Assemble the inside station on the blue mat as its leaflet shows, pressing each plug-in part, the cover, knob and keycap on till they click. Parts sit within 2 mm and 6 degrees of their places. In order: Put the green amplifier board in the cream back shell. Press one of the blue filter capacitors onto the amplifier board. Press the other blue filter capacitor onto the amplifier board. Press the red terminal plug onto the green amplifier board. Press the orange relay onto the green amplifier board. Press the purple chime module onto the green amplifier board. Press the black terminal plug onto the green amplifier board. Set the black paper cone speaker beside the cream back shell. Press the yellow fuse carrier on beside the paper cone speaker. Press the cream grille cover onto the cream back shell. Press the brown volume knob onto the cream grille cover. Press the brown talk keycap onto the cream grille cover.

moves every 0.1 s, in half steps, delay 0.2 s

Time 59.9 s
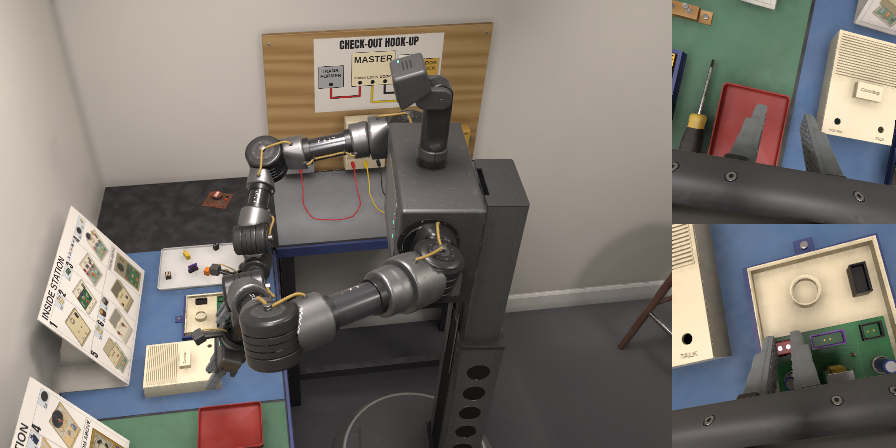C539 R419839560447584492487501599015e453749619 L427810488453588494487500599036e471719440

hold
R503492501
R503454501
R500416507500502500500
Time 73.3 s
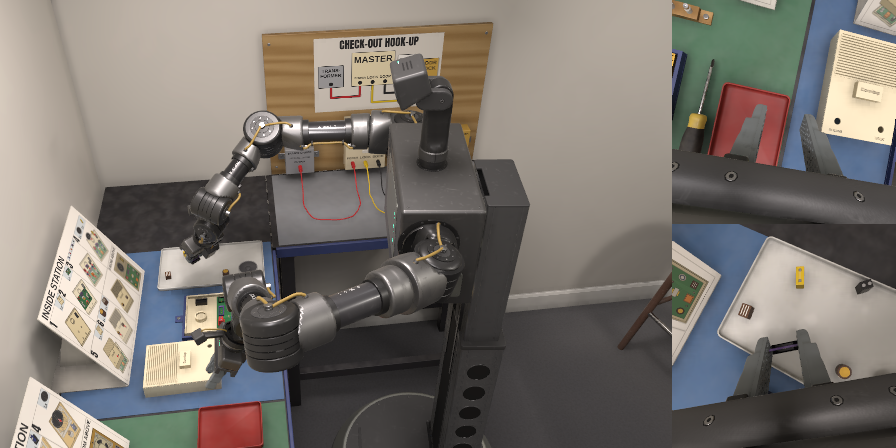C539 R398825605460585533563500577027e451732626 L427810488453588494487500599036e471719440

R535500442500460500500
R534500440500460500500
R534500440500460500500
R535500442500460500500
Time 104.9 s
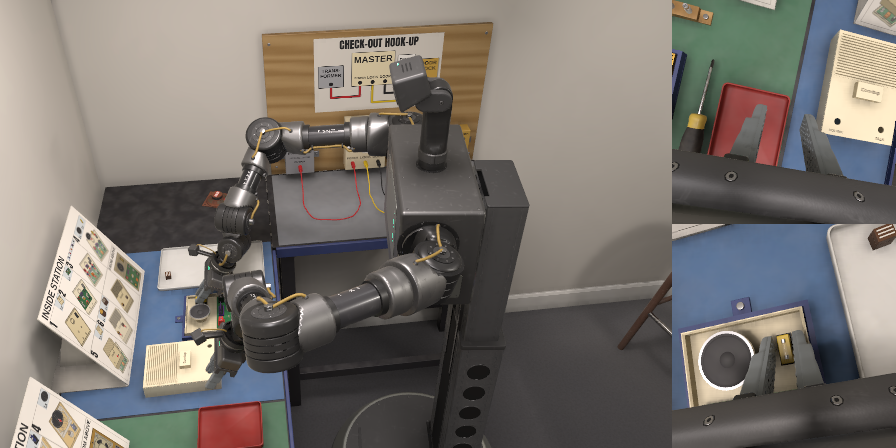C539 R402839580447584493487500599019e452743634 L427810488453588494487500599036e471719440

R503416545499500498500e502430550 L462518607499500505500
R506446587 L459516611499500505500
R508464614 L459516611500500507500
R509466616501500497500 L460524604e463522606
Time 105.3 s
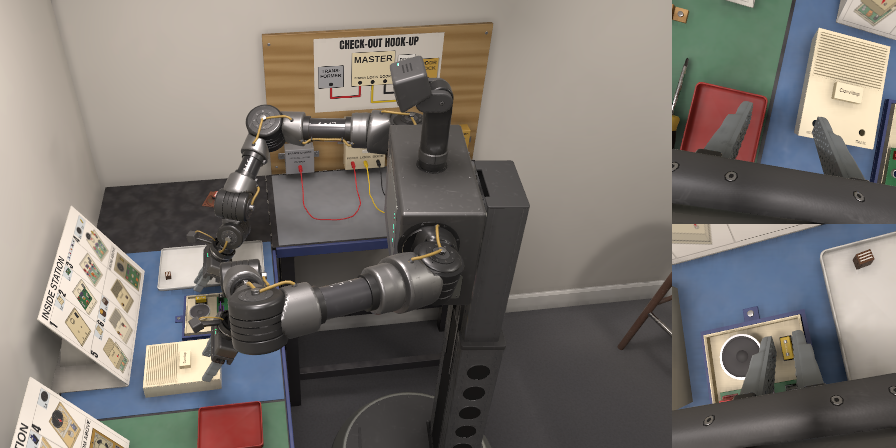C539 R403827583447584493487500599019e452734639 L422813501452587493486500599063e462721454

R509464616 L454546574500500504500
R509466611501500497500 L449562540
R508468610501500497500e550468596 L465550512499500503500
R508466610501500497500
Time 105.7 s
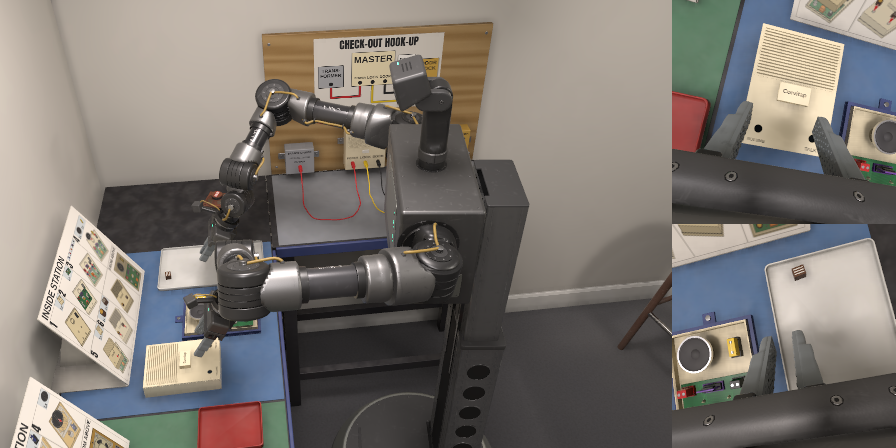C539 R405819609448585493487500599019e461726666 L412820522449586492486500599063e454729476

R509464611501500497500 L499502498501500502500
R511468608
R508480568
R502494527
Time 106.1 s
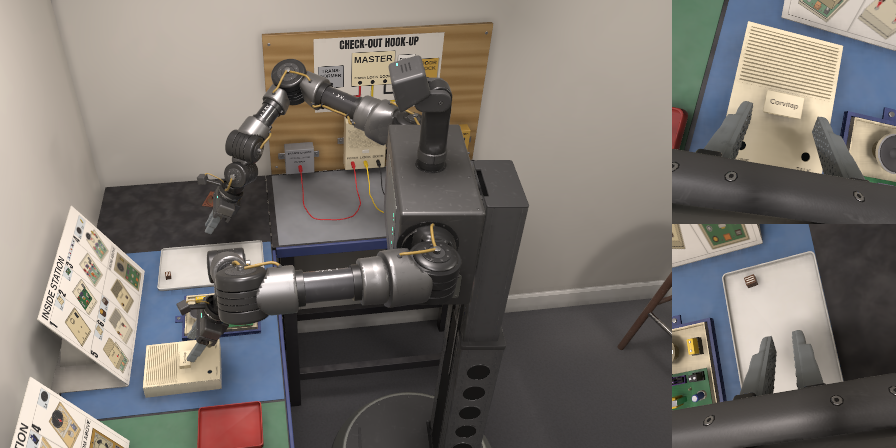C539 R406812631450586493487500599019e473721683 L408825523448585492485500599063e454732477

hold
R497500495
hold
hold
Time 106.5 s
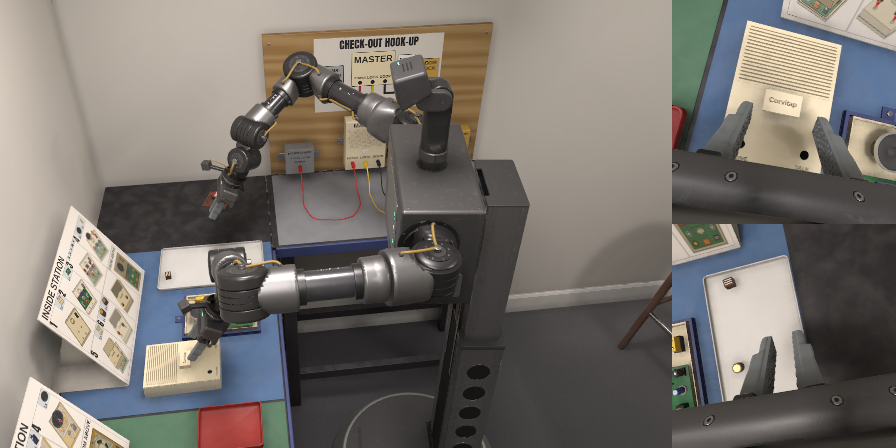C539 R407810637450586493487500599019e475721686 L408825523448585492485500599063e454732477

hold
R502500503 L500498504
hold
R500498500
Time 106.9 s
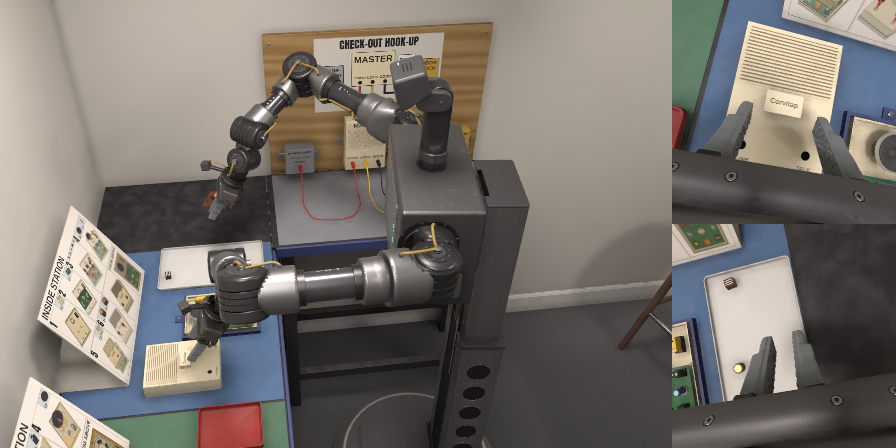C539 R407810637450586493487500599019e475721686 L409824523448585492485500599063e454732477

hold
hold
hold
L487520498
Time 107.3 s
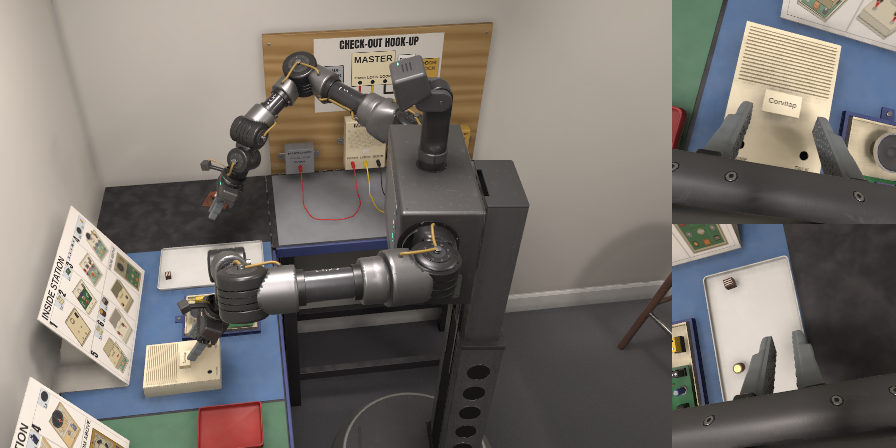C539 R407810637450586493487500599019e475721686 L408824523448585492485500599063e454732478

L476540496
L474546495
L478536495
L485522498
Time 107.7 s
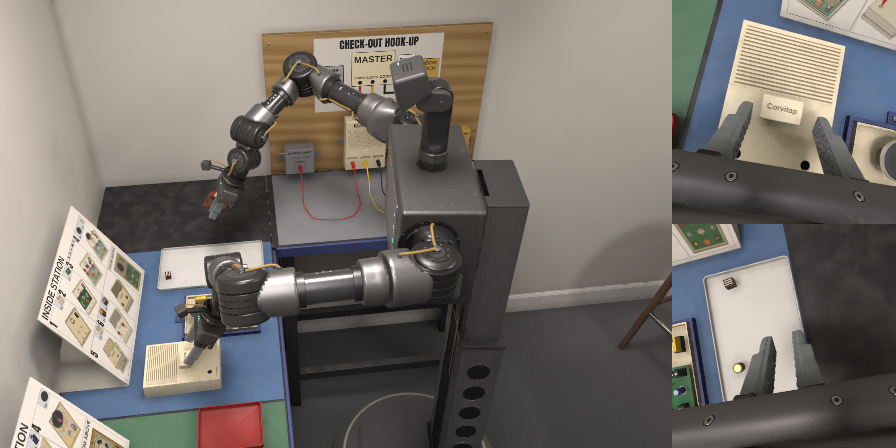C539 R407810637450586493487500599019e475721686 L405830523448585492485500599063e454736478

L492514498
L497506499
hold
hold
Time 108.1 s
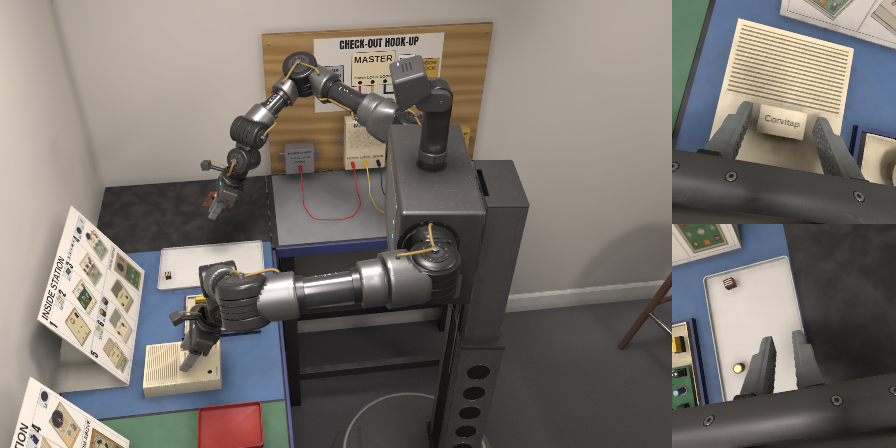C539 R407810637450586493487500599019e475721686 L403834522448585492485500599063e454739479

L500500500500500500460
L500498500500500500460
L501498502500500500460
L501500502500500500460
L500500500500500500460
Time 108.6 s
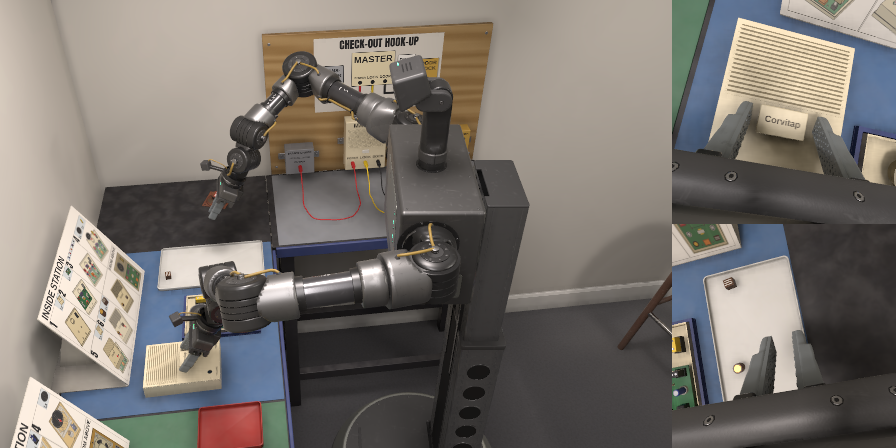C539 R407810637450586493487500599019e475721686 L403834522448585492486500599053e454739479

L500500500500500500490
L500494500500500500490
L500466500500500500490
L501434502e498450497
L504416511e498440504
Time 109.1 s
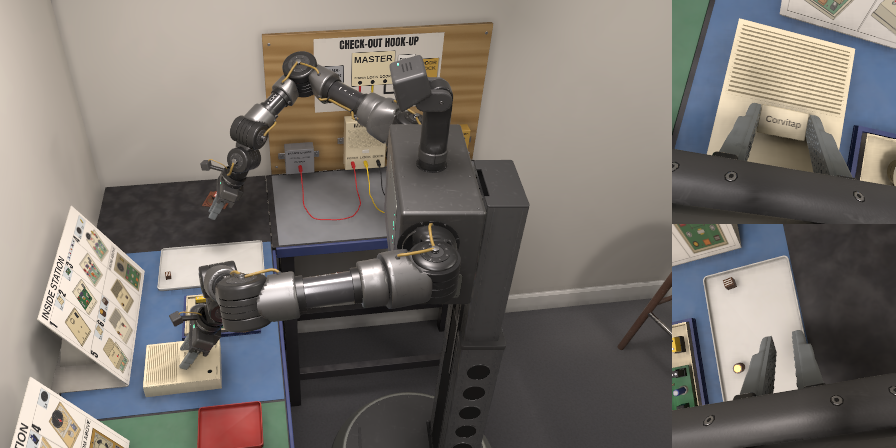C539 R407810637450586493487500599019e475721686 L403833522448585492486500599047e454738479

L512420528e499444517
L521446558e496462544
L528474581
L535494598
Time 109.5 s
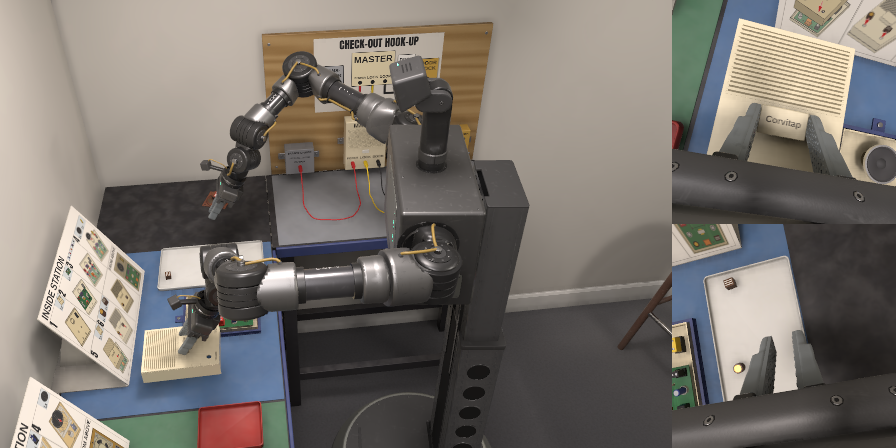C539 R407810637450586493487500599019e475720686 L404818526448585492485500599047e453727482

L535496600
L536500599500502500500
L535500598e507500596
L537500597e514484606
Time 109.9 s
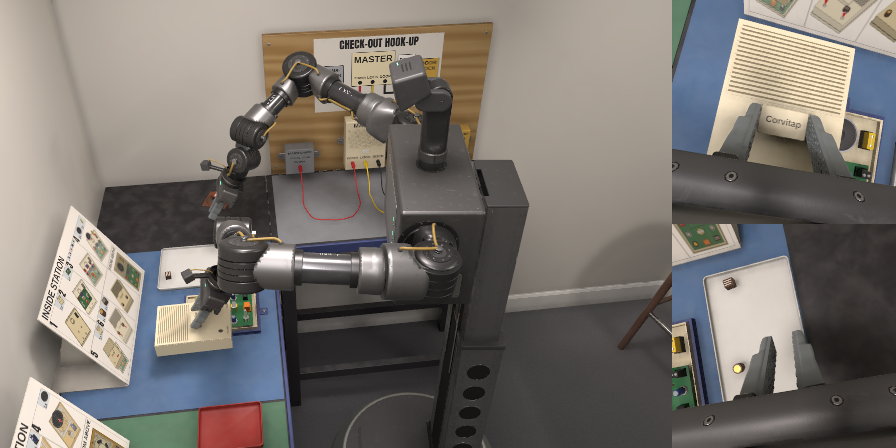C539 R407810637450586493487500599019e475721686 L411816545448585492486500599047e452728500

L534500596e519488605
R501500502 L530512585e519508586
L525528564
L515550537
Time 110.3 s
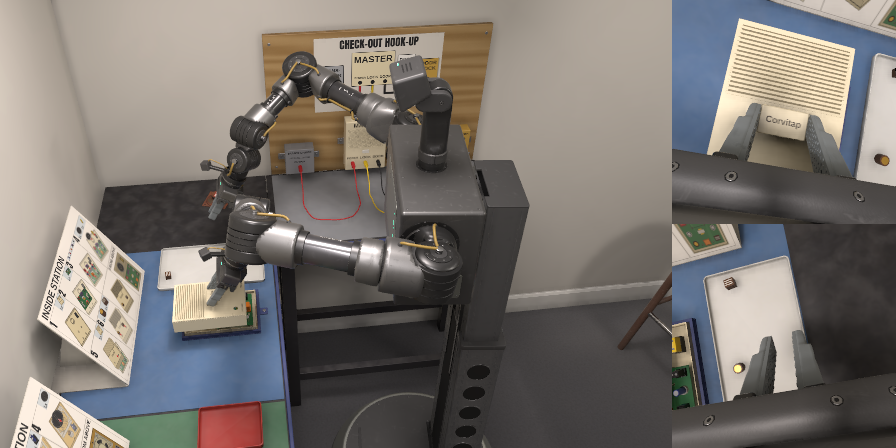C539 R407810637450586493487500599019e475721686 L418817564448585493486500599047e456727520

L505556513e501552513
L500540500
L500516496
hold
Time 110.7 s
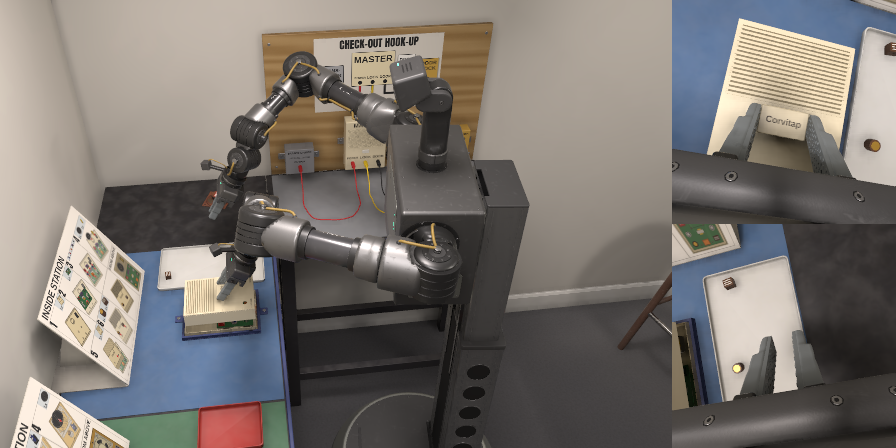C539 R407810638450586493487500599019e475721686 L420826571448585493486500599047e457736525

hold
hold
hold
hold
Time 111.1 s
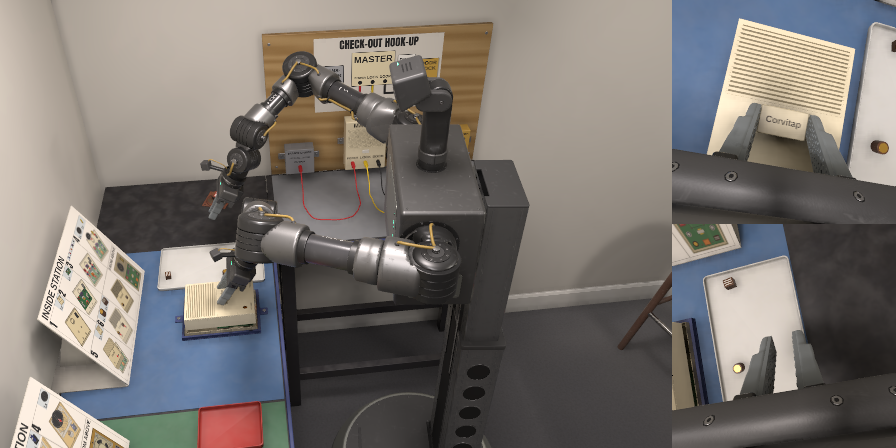C539 R407810637450586493487500599019e475721686 L420827571448585493486500599047e457736525

L498500497
hold
hold
L502500499
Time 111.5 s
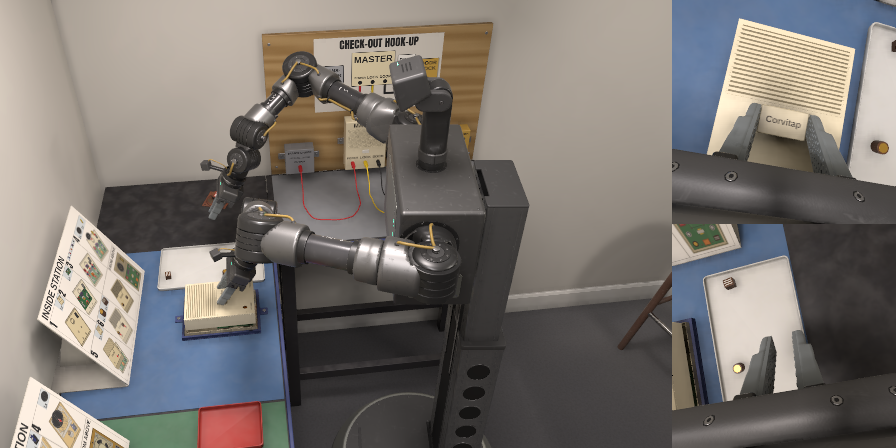C539 R407810637450586493487500599019e475721686 L420827571448585493486500599047e457736524

hold
hold
L503504501
L503508501501502502500
L503512501
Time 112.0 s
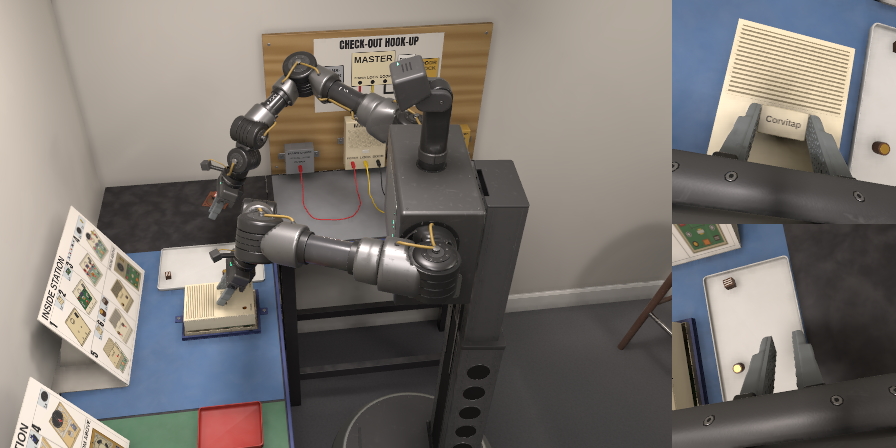C539 R407810637450586493487500599019e475721686 L420828570448585493486500599047e457736524

L502514499
L500514500
L500514500
hold
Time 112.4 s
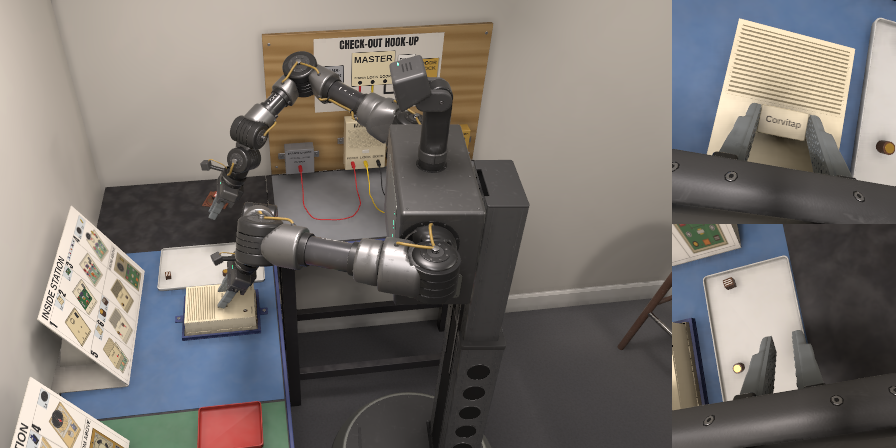C539 R407810637450586493487500599019e475721686 L420831571448585494487500599047e457738524

hold
hold
hold
L500510500
L500516500
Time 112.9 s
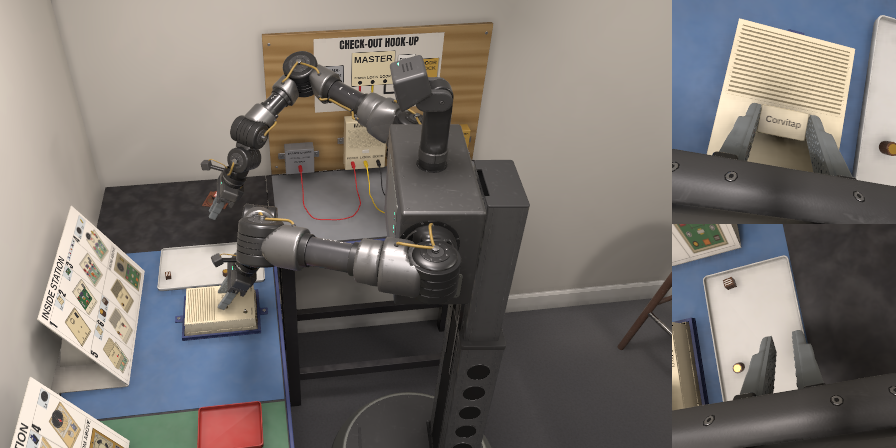C539 R407810637450586493487500599019e475721686 L420831571448585493487500599047e457739524

L500520500
L500524500
hold
hold
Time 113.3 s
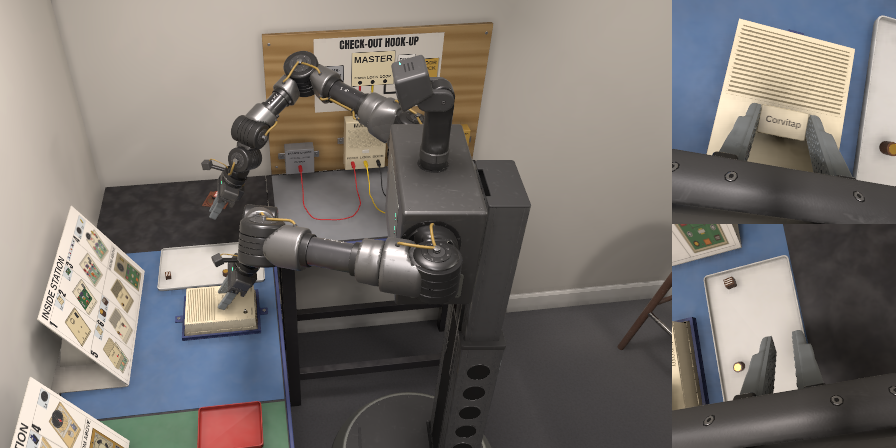C539 R407810637450586493487500599019e475721686 L420832571447584493487500599047e457740525

L502512499
L502504499
L502496499
L502490499
L502488499
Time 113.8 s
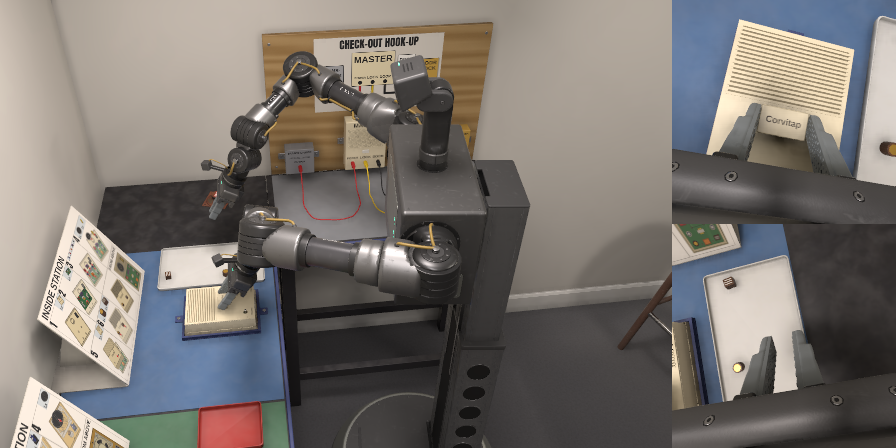C539 R407810637450586493487500599019e475721686 L420832571447584493487500599047e457739525

hold
hold
hold
L500504500
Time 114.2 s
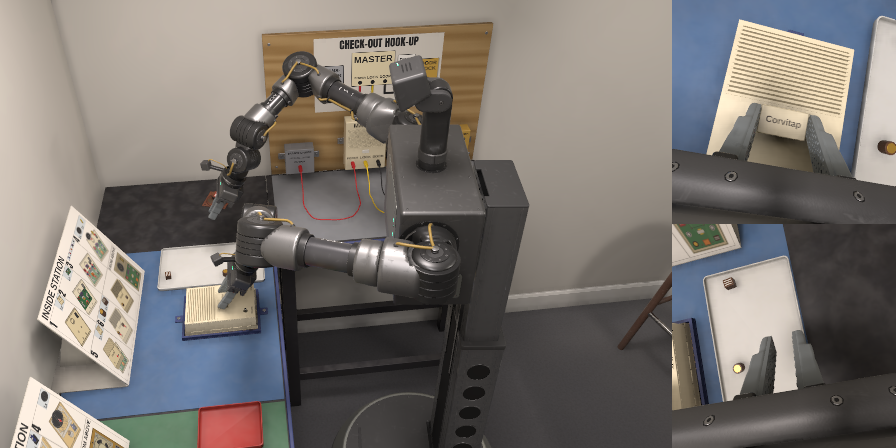C539 R407810637450586493487500599019e475721686 L420830571448585494487500599047e457738524

L500510500500500500512
hold
hold
hold
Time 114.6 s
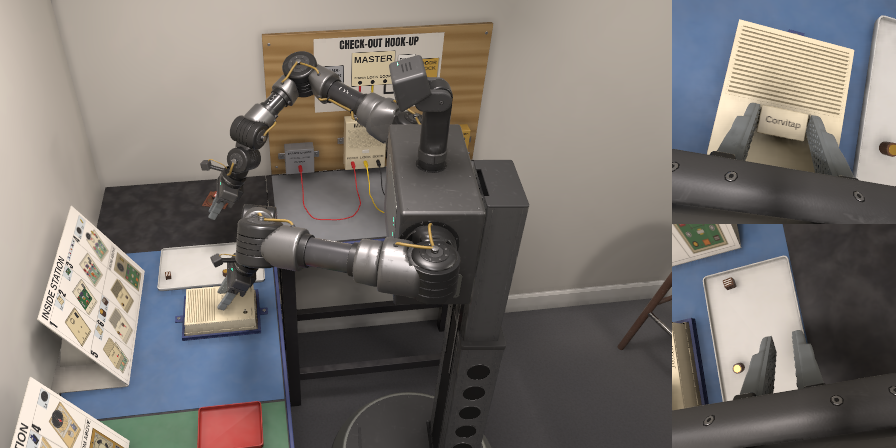C539 R407810637450586493487500599019e475721686 L420832571448585493487500599057e457739524

R504504495500500500516 L500496500
R524518469 L500460500
R546532440501502497500 L502426492
R559542423e463512454 L503432451
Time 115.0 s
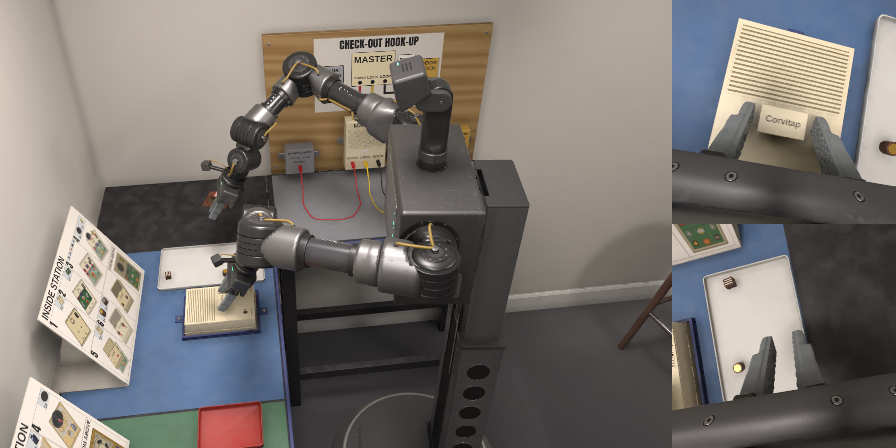C539 R407811637450586493487500599019e475721686 L420831571448585494487500599059e457739524

R559542420501502497500 L505464408499500498540e481456418
R559548420 L506482382501500497540e483448405
R550552423 L507486379500498496540e490448401
R522566443500502500500 L511486382500498496540e494462394
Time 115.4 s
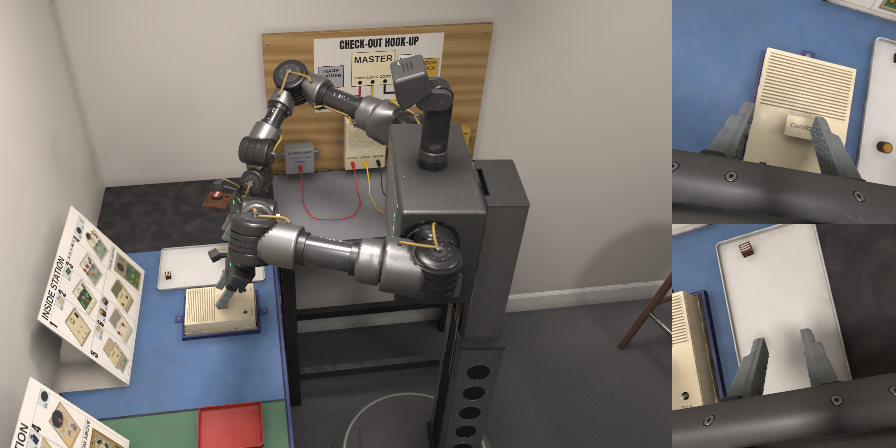C539 R420820620451587494488500599035e466725675 L421819556448585494488500599063e454727510

R496574465 L510486384500500496533e499474386
R486554485 L509484383e506480378
R492524495 L508486381500500496500e513492373
L509486383
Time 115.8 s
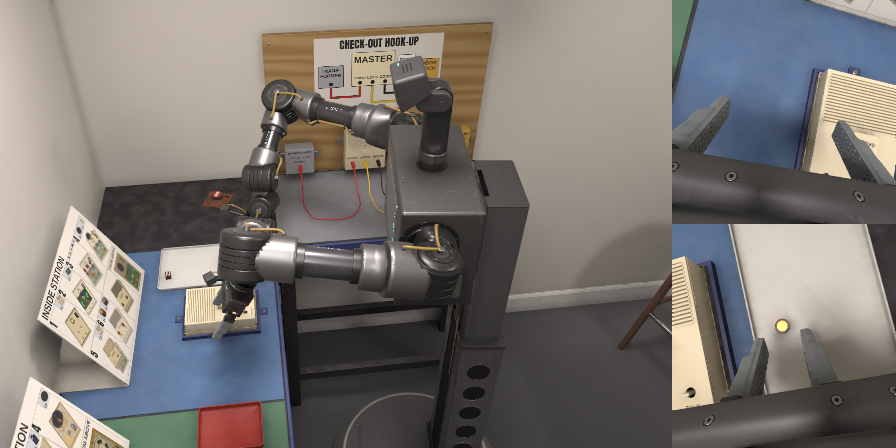C539 R422833612452587495490500599035e461734666 L423816533450586494487500599110e453720488

L511484382
L512484383501500497500
L510484384
L508484385500498496500e558488383
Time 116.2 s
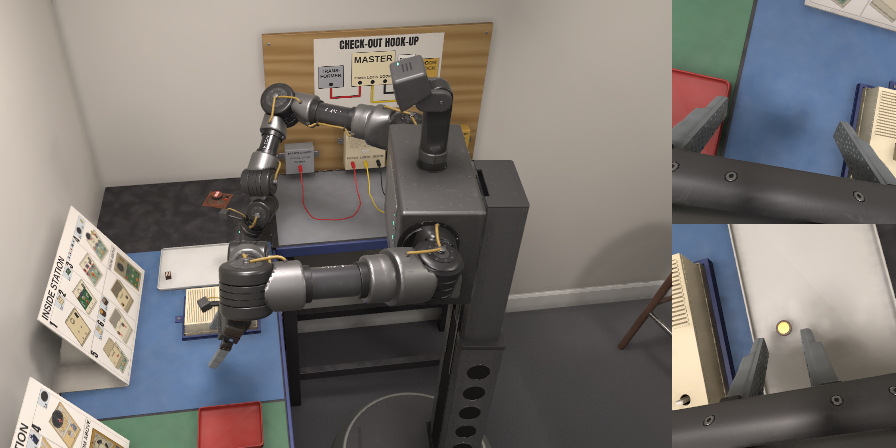C539 R422833611451587495489500599035e461735666 L425813509452587494487500599110e459719462

L508484390e561488396
L507492430e543494432
L504496472
hold
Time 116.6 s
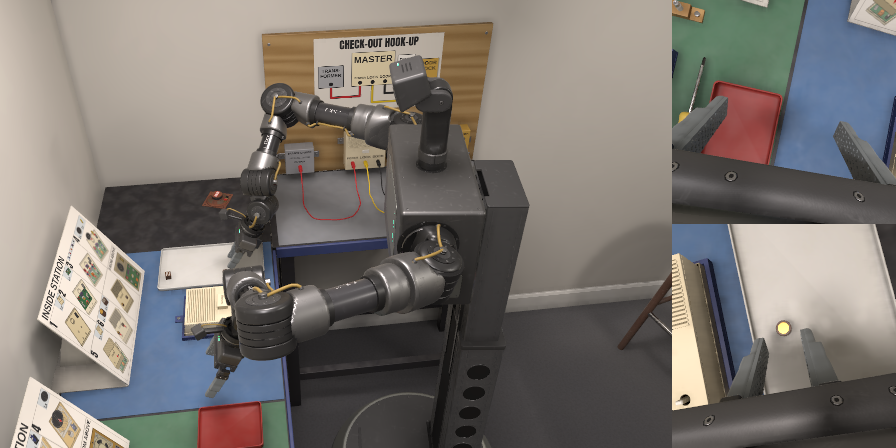C539 R422833611451587495489500599035e461735666 L426810488453588494486500599110e470717441

hold
hold
hold
R501498497
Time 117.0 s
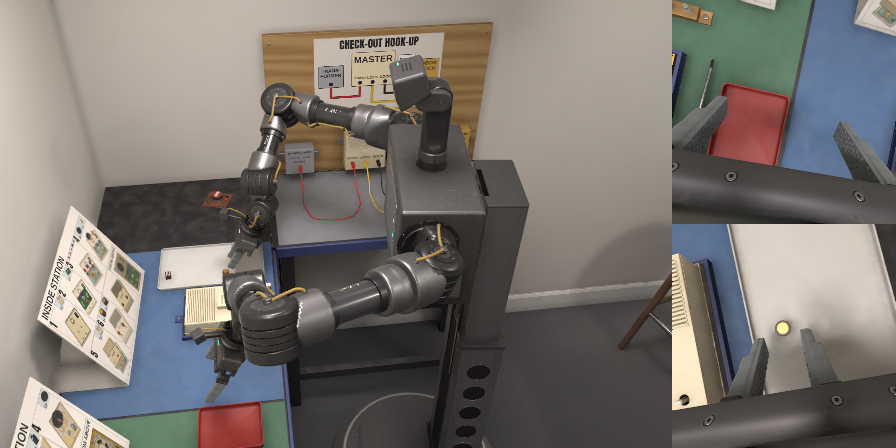C539 R421834612451587495489500599035e461735666 L426810488453588494486500599110e470717441

R500498496
L500500500
R499500498
hold
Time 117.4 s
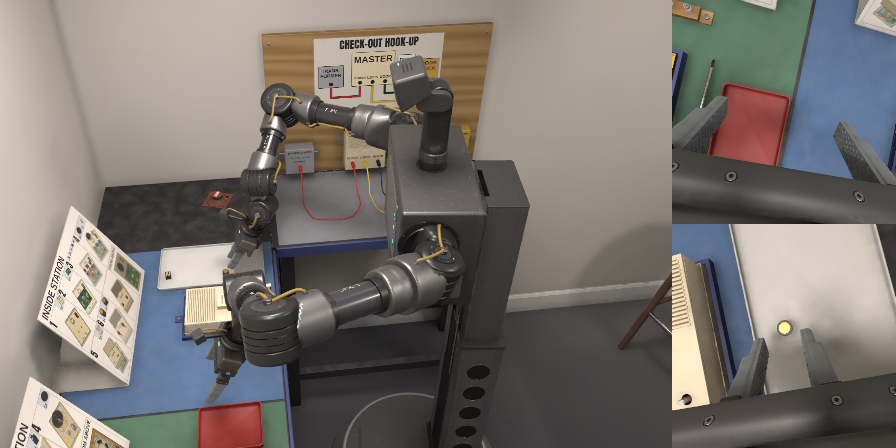C539 R421833611451587495489500599035e461735665 L426810488453588494486500599110e470717441

hold
hold
R490520499
R478542499
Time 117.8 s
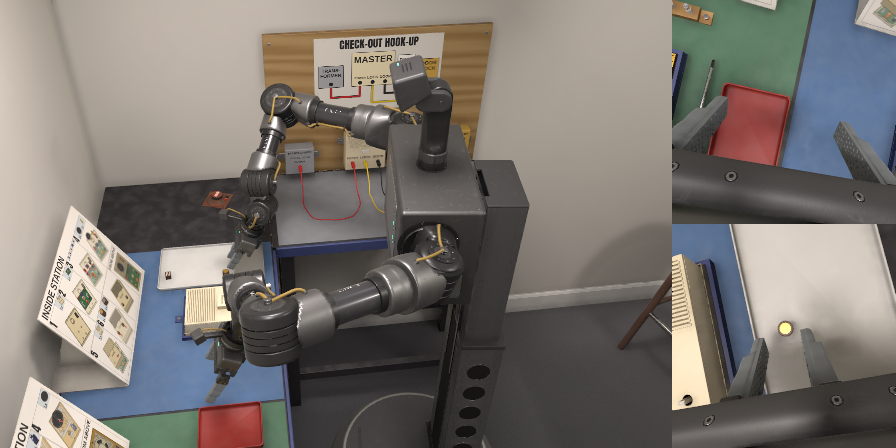C539 R421833611451587495489500599035e461735665 L426810488453588494486500599110e470717441

R476548498
R480536498
R487522498500500500500
R495514499
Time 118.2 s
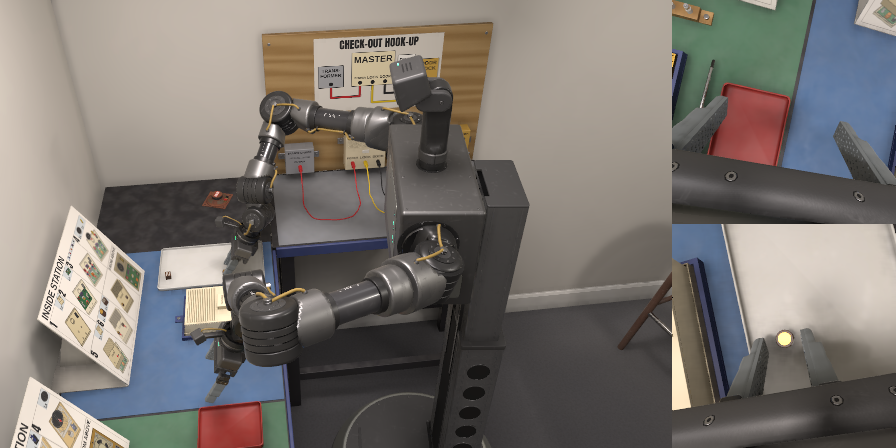C539 R417841611451587495489500599035e460741663 L426810488453588494486500599110e470717441

hold
hold
hold
R498500501500500500465
